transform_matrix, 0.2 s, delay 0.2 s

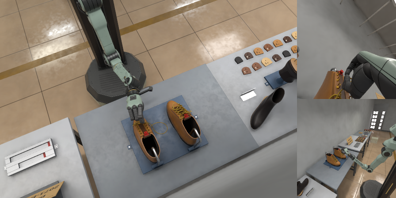R 766 127 174, 94 1 -33, 33 -16 93, 0, tips 22 48 128, 25 63 130, 8 54 76, -13 51 67. Camera 1082 100 1236, -38 8 -92, 23 97 -2
matrix: 0.041 0.331 0.943 0.766 0.987 -0.160 0.013 0.127 0.155 0.930 -0.333 0.174; gripper: 0.000; thumb: 0.022 0.048 0.128; index: 0.025 0.063 0.130; middle: 0.008 0.054 0.076; ring: -0.013 0.051 0.067

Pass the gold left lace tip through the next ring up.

matrix: -0.106 0.407 0.907 0.760 0.948 -0.233 0.215 0.127 0.299 0.883 -0.361 0.165; thumb: 0.023 0.053 0.125; index: 0.026 0.057 0.126
